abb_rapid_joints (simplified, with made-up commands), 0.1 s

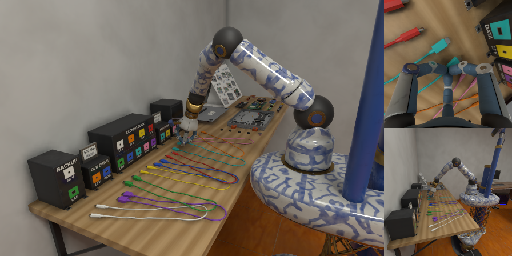R joints -13 47 -37 103 65 31 1, 592 -119 22, 35 -4 -94, 37 -91 18, 5, tips 0 -11 132, 9 5 131, -9 5 132. Torso joints 496. Base. Camera 41 841 494, 43 -83 -34, -89 -45 -4
MoveAbsJ [-13.0,46.6,-37.2,103.4,64.8,30.7,1.0], v10, fine, tool0;
g_MoveTo 5.4;
Set_thumb [0.0,-11.3,132.2];
Set_index [8.9,5.3,131.1];
Set_middle [-9.0,5.3,131.9];
Set_torso [495.7];
Set_base [0.0,0.0,0.0];

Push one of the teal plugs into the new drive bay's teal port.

MoveAbsJ [-14.1,45.3,-39.0,103.1,62.5,32.3,3.2], v100, fine, tool0;
g_MoveTo 2.1;
Set_thumb [0.0,-9.9,131.5];
Set_index [8.4,5.2,131.0];
Set_middle [-7.5,3.6,130.6];
Set_base [-0.1,0.0,0.0];
